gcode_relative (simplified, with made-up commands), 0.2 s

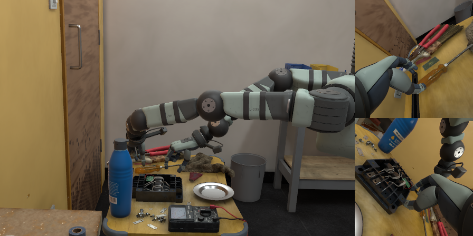R 527 265 64, 22 22 -95, 64 70 31, 19, tips 13 18 104, 13 61 106, 5 37 62, -9 34 56. L 677 266 51, -6 -22 -97, -90 43 -4, 40, tips 12 -13 104, 20 -65 105, 5 -65 105, -9 -34 55. Camera -260 1230 566, 61 -75 -26, -77 -63 3

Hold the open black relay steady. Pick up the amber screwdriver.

T1 G91 G1 X0.5 Y1.8 Z-2.0 A0.1 B-0.2 C0.4 S18.7
T2 G91 G1 X2.8 Y-0.2 Z-3.5 A0.0 B0.0 C0.0 S39.9
